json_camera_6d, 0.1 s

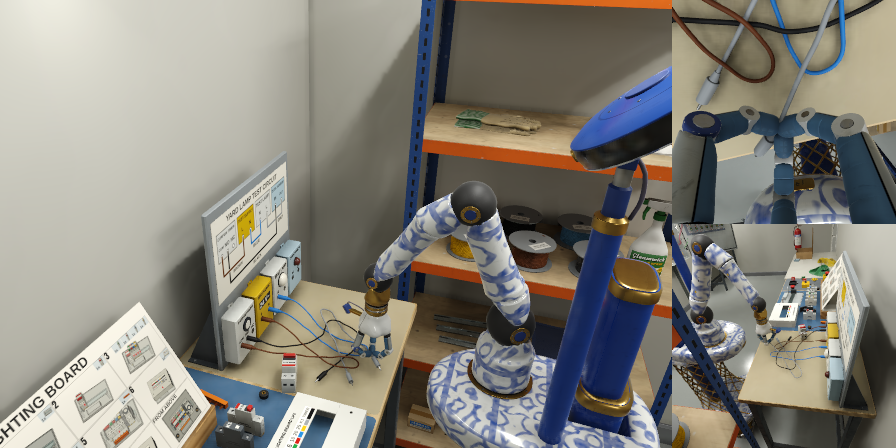R 100 356 1430, -2 89 46, 92 -17 37, 0, tips 0 -12 133, 4 -1 133, -6 3 134. Base. Camera 1013, 1 -89 -46
{"arm": {"position": [0.100, 0.356, 1.430], "rotation": [-0.403, -0.430, 0.808, 0.915, -0.166, 0.368], "gripper": 0.000, "thumb": [0.000, -0.012, 0.133], "index": [0.004, -0.001, 0.133], "middle": [-0.006, 0.003, 0.134]}, "base": [0.000, 0.000, 0.000]}

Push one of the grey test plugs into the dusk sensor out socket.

{"arm": {"position": [0.100, 0.354, 1.432], "rotation": [-0.411, -0.429, 0.805, 0.912, -0.169, 0.375], "gripper": 0.000, "thumb": [0.000, -0.003, 0.126], "index": [-0.011, -0.006, 0.121], "middle": [0.008, -0.005, 0.121]}, "base": [0.000, 0.000, 0.000]}
